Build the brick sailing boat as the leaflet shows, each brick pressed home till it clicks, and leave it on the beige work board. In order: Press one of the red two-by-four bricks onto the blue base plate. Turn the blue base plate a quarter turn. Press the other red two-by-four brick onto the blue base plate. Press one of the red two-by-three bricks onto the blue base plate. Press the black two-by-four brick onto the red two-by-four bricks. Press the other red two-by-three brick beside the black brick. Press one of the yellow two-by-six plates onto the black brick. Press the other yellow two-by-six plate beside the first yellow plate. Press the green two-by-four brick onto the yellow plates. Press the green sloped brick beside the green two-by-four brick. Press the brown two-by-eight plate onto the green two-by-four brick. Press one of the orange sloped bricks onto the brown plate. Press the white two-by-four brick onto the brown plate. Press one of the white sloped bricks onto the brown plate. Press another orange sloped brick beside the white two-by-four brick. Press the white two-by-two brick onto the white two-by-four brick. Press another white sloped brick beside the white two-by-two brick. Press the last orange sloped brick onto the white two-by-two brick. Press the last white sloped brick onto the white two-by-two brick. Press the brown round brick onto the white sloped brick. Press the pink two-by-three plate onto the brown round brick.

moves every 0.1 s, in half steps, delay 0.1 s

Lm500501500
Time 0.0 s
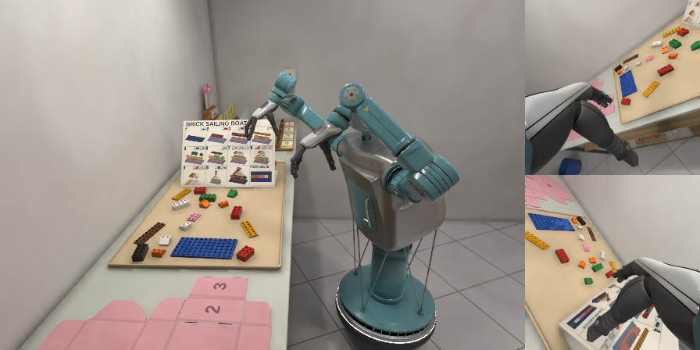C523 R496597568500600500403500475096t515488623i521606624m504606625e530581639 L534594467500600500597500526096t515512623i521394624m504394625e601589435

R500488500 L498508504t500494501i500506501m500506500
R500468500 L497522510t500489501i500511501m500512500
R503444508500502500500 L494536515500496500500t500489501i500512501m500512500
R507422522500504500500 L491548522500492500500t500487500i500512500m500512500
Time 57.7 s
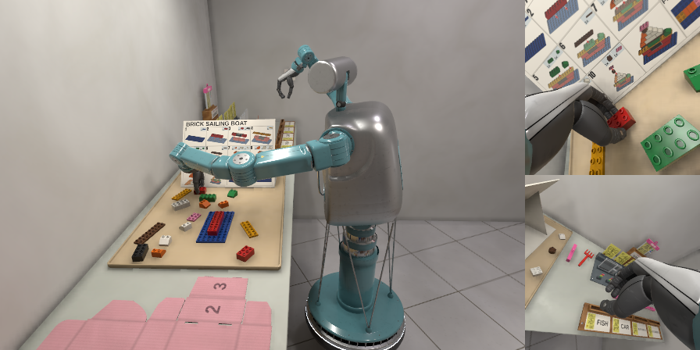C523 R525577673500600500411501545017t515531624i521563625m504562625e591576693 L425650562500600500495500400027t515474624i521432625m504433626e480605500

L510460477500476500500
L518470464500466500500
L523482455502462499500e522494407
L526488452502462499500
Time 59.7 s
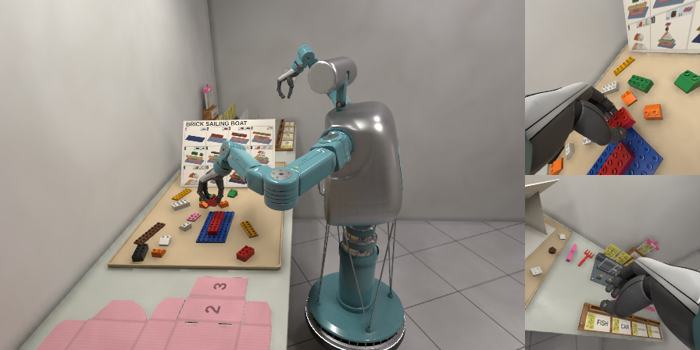C523 R525576673500600500411501545017t515531624i521563625m504562625e591576694 L450640515500600500596500473027t515474625i521433625m504433626e512597444

L521498461499470498500
L517498469499480498500
L509500483500490500500
hold
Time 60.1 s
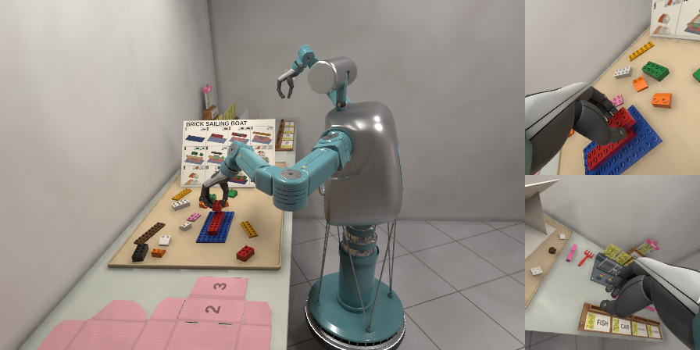C523 R525576673500600500411501545017t515531624i521563625m504562625e591576694 L454640507500600500600500492027t515474625i521433625m504433626e516596441

hold
L498500501
hold
L498508501500502500500
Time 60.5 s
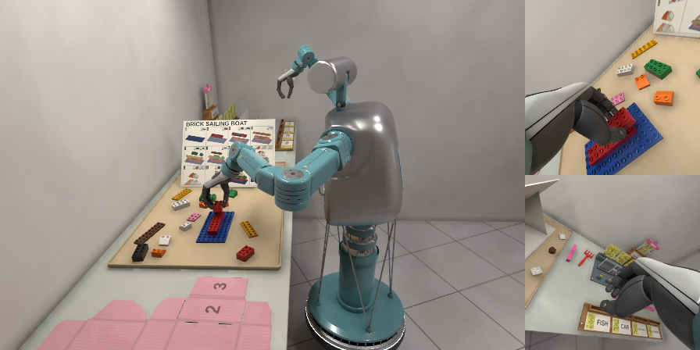C523 R525576673500600500411501545017t515531624i521563625m504562625e591576694 L454640507500600500600500493027t515474625i521433625m504433626e516596441

L498516501502506499500
L500518500
L500514500
hold
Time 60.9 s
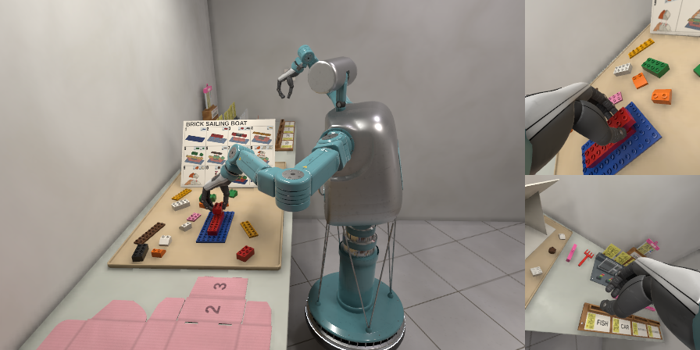C523 R525576673500600500411501545017t515531624i521563625m504562625e591576694 L454643507501600501599499490027t515474625i521433625m504433626e517596441

hold
hold
L503500500
L504498502
L501500502
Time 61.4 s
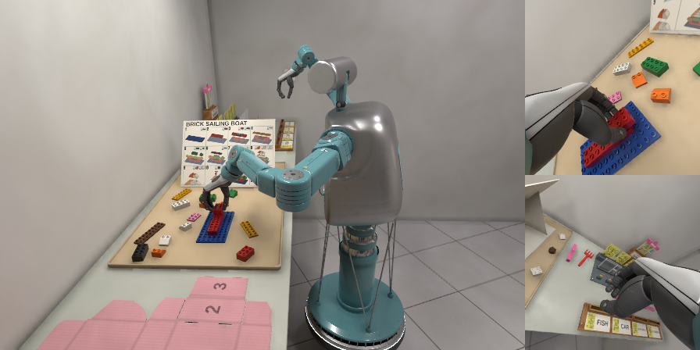C523 R525577673501600500411501545017t515531624i521563625m504562625e591576694 L454643507501600501599499490027t515474625i521433625m504433626e517596441

L500502500
hold
L500502500
hold
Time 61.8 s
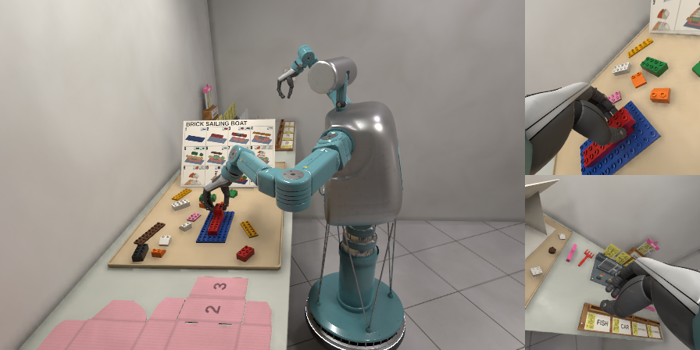C523 R525576673500600500411501545017t515531624i521563625m504562625e591576694 L454643507501600501599500490027t515474625i521433625m504433626e517596441

hold
L502512499t502476492i500516495m500509497
L504524499t504463484i500524491m500514495
L504526499t504461483i499525490
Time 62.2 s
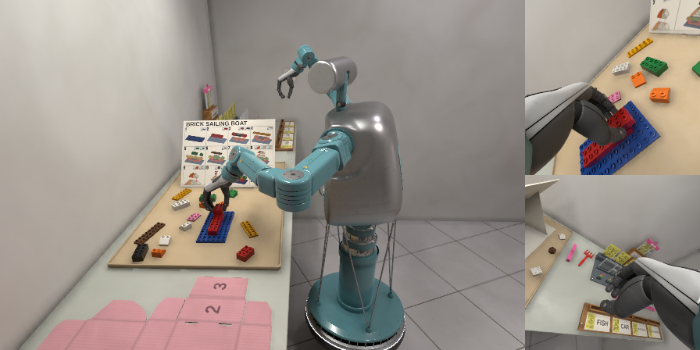C523 R525576673500600500411500545017t515531624i521563625m504562625e591576694 L454644507500600501599500490025t515473624i521433625m504433625e517597441

L504526499t504461482i499526489m501515494
hold
L503522498m501516494
L501512502i496526490
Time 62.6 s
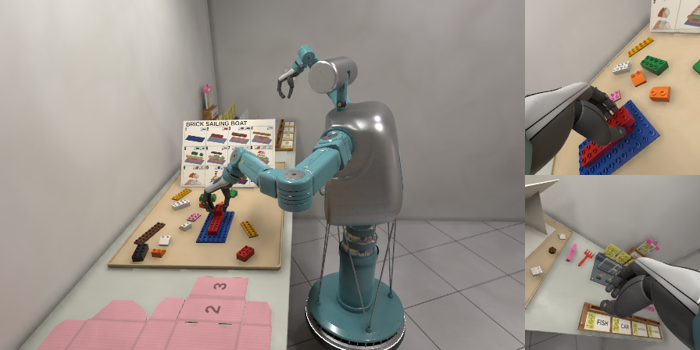C523 R525577673500600500411501545017t515531624i521563625m504562625e591576694 L454645507499600501600501491025t516473624i525434625m504433625e517597441

L500500503
L500494503499502498500
L500490500
L500490500
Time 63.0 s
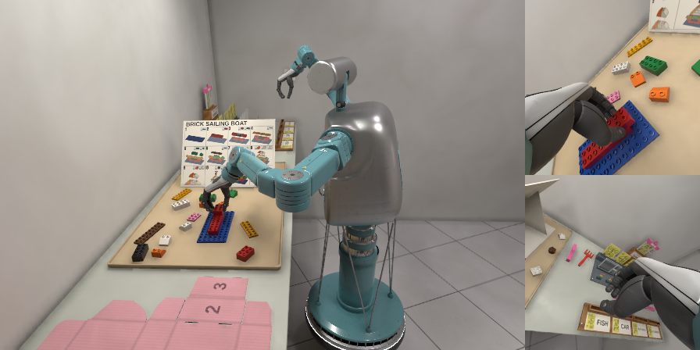C523 R525576673500600500411501545017t515531624i521563625m504562625e591576694 L454644507500600501599500490025t515473624i518433625m503434625e517597441

hold
hold
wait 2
L500504500t502469489i501521493m501511496
L500508500t501489498i501507499m500504499
